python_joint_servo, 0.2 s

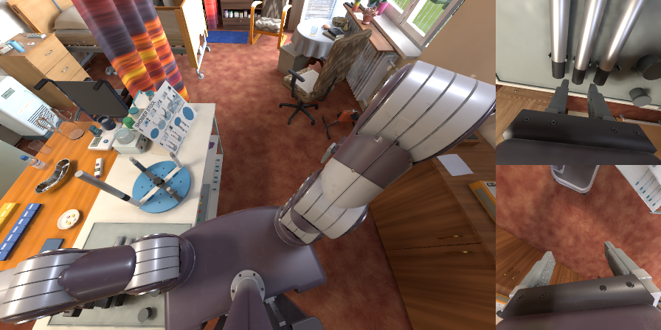R joints 58 -6 23 120 -1 43 0, 202 -418 395, -1 0 -100, 85 53 -1, 94. L joints 87 62 20 87 118 -16 -43, 29 599 84, -24 8 -97, -29 -96 -1, 37. Torso joints 871. Base. Camera 4 -17 930, 48 -14 -87, -27 -96 0
right.servo_j([1.012, -0.100, 0.395, 2.103, -0.009, 0.751, 0.005])
right.gripper.move(0.094)
left.servo_j([1.513, 1.078, 0.343, 1.512, 2.065, -0.283, -0.758])
left.gripper.move(0.037)
torso.move(0.871)
base.move(0.000, 0.000, 0.000)

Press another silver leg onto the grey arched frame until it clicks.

left.servo_j([1.517, 1.133, 0.361, 1.451, 2.027, -0.277, -0.723])
